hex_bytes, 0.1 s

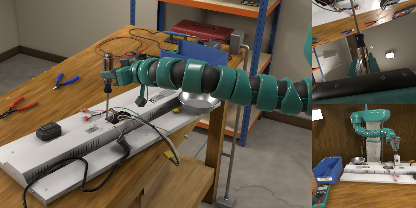R -124 582 1217, -73 32 61, -65 -2 -76, 25. Camera 808, 2 49 87, 100 -3 0

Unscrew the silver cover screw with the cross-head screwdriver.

8047F77ED83B7E781AFF2
